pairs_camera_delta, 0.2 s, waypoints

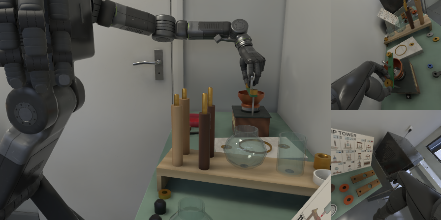R -109 -44 277, 2 96 27, 36 24 -90, 96, tips 15 -12 123, 21 106 124, 4 106 125, -13 107 122, -28 104 102. L 319 -106 1076, 7 97 23, -25 -21 94, 20, tips 15 -30 124, 25 -65 125, 6 -64 125, -10 -43 56, -22 -42 51. Base. Camera 377, -3 -96 -26

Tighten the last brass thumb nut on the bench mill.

R: position x=+0 y=+0 z=+0 | L: position x=-2 y=+0 z=+0 rotation rx=+0.0 ry=-0.9 rz=-0.2 grip=+4 thumb thumb_x=-1 thumb_y=+2 thumb_z=+0 index index_x=+0 index_y=-4 index_z=+0 middle middle_x=+0 middle_y=-4 middle_z=+0 ring ring_x=+0 ring_y=+0 ring_z=+0 little little_x=+0 little_y=+1 little_z=+1 | base forward=+0 left=+0 turn_left=+0.0
